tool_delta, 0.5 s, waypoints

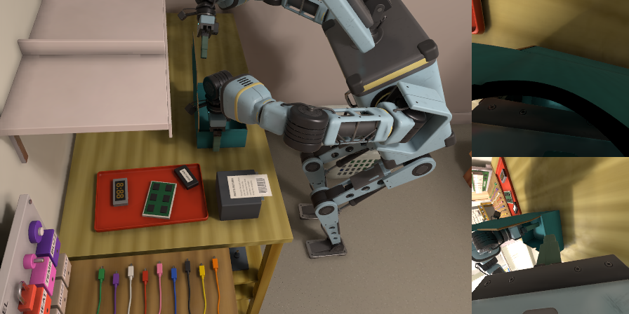R -42 805 1190, 0 68 -73, -14 72 67, 0. L 11 921 908, -1 100 -2, -12 1 99, 97. Base. Camera 936, 7 74 66, 100 -9 0

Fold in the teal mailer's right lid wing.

R559484538516492505501 L500501516505500500503 B500500500
